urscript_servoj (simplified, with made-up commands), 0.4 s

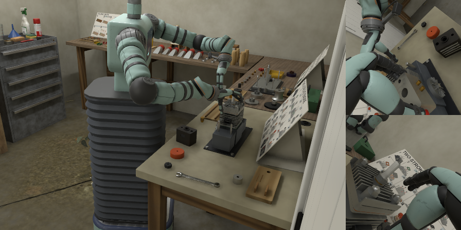R joints 23 73 -43 127 14 -37 77, 461 -220 192, 45 22 -86, 79 36 50, 81, tips 13 -10 103, 18 89 104, 3 89 105. L joints 70 26 -57 92 108 -80 -9, 424 -73 229, 8 -1 -100, 20 98 0, 59, tips 12 -5 105, 17 -77 107, 3 -76 105. Torso joints 321. Base. Camera 257 -1465 694, -3 91 -41, 100 5 3
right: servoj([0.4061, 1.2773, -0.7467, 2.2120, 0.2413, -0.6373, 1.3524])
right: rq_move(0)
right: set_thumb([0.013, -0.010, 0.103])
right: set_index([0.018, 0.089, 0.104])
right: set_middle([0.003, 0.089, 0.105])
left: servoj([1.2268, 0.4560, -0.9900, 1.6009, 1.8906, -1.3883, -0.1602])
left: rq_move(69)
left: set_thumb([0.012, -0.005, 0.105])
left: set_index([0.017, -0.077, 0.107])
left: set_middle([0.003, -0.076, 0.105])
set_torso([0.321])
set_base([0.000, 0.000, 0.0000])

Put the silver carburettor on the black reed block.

right: set_thumb([0.013, -0.011, 0.103])
right: set_index([0.017, 0.090, 0.104])
left: servoj([1.2616, 0.4925, -1.0189, 1.6497, 1.6926, -1.3079, 0.1771])
left: rq_move(116)
left: set_thumb([0.012, -0.025, 0.103])
left: set_index([0.017, -0.070, 0.107])
left: set_middle([0.003, -0.064, 0.104])
set_base([0.000, 0.000, -0.0001])
